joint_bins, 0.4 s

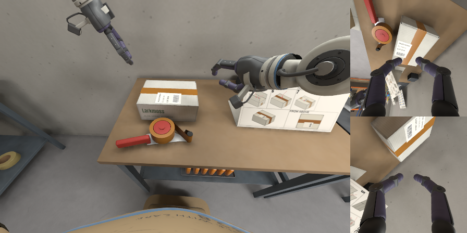R joints 129 33 -91 136 -71 -23 137, 444 -109 265, 77 37 -51, 13 70 70, 23, tips 0 -20 146, 0 19 147. L joints 139 13 -131 56 -68 63 -18, 509 193 291, 15 -34 -93, 92 39 0, 30, tips 0 24 146, 0 -22 147. Torso joints 448. Base. Head 4 48. Camera 105 5 455, 66 5 -75, 7 -100 0

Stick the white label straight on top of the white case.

done
